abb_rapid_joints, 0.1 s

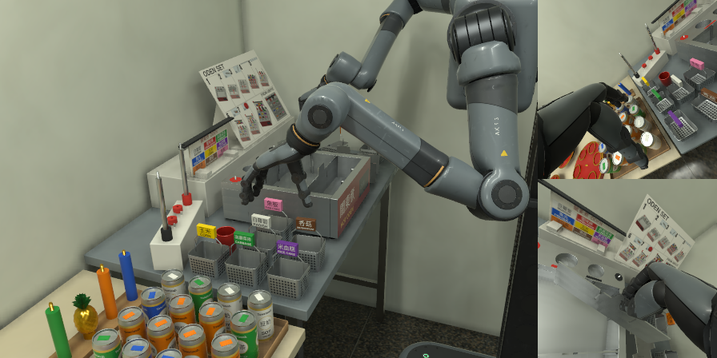R joints 80 63 -108 122 30 -71 121, 552 -155 244, 6 -2 -100, 93 -37 7, 0, tips 17 40 123, 24 53 125, 6 53 124, -14 43 57. L joints -17 22 25 136 36 -87 -4, 397 428 287, 0 0 -100, -100 0 0, 96, tips 17 13 122, 29 -106 123, 6 -107 125, -18 -107 121. Torso joints 788. Base. Camera 3 1278 741, 40 -82 -40, -91 -42 -5
T_ROB_R: MoveAbsJ [79.8,62.5,-108.3,121.8,30.1,-70.8,121.3], vmax, fine, tool0;
T_ROB_R: g_MoveTo 0.0;
T_ROB_R: Set_thumb [16.6,40.0,123.0];
T_ROB_R: Set_index [24.0,52.7,125.0];
T_ROB_R: Set_middle [5.6,52.9,124.1];
T_ROB_R: Set_ring [-13.6,43.0,56.6];
T_ROB_L: MoveAbsJ [-17.5,21.6,25.2,135.9,36.4,-87.4,-4.4], vmax, fine, tool0;
T_ROB_L: g_MoveTo 96.0;
T_ROB_L: Set_thumb [16.9,12.7,121.9];
T_ROB_L: Set_index [29.1,-106.1,123.4];
T_ROB_L: Set_middle [5.6,-107.0,124.6];
T_ROB_L: Set_ring [-18.0,-107.0,121.0];
Set_torso [788.2];
Set_base [0.0,0.0,0.0];

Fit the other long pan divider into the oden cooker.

T_ROB_R: MoveAbsJ [81.9,58.4,-109.0,119.8,27.3,-65.2,115.0], vmax, fine, tool0;
T_ROB_R: g_MoveTo 0.3;
T_ROB_R: Set_thumb [20.7,69.7,108.3];
T_ROB_R: Set_index [22.0,33.9,116.0];
T_ROB_R: Set_middle [5.6,39.3,116.0];
T_ROB_R: Set_ring [-13.5,43.1,56.7];
T_ROB_L: MoveAbsJ [-17.2,21.8,25.5,136.1,36.7,-87.9,-4.3], vmax, fine, tool0;
T_ROB_L: Set_thumb [16.8,12.6,122.0];
T_ROB_L: Set_index [29.1,-105.9,123.5];
T_ROB_L: Set_middle [5.6,-106.9,124.6];
Set_torso [785.5];
Set_base [-0.2,0.0,0.0];
